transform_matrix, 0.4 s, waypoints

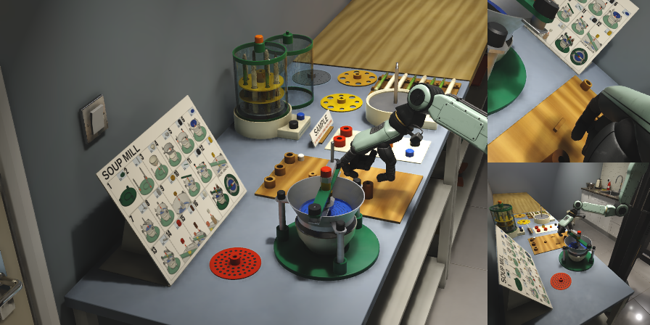R 539 -107 55, 4 1 -100, 96 26 4, 27, tips 22 24 129, 22 89 131, 8 53 90, -13 48 79. Base. Camera -66 1457 1059, 46 -74 -49, -87 -50 -6
matrix: -0.261 0.965 0.038 0.539 0.965 0.260 0.010 -0.107 0.000 0.040 -0.999 0.055; gripper: 0.027; thumb: 0.022 0.024 0.129; index: 0.022 0.089 0.131; middle: 0.008 0.053 0.090; ring: -0.013 0.048 0.079
base: 0.000 0.000 0.000

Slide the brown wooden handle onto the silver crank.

matrix: -0.261 0.965 0.037 0.539 0.965 0.261 0.011 -0.106 0.001 0.039 -0.999 0.051; gripper: 0.023; thumb: 0.022 0.028 0.129; index: 0.023 0.085 0.131; middle: 0.008 0.053 0.089; ring: -0.013 0.049 0.079
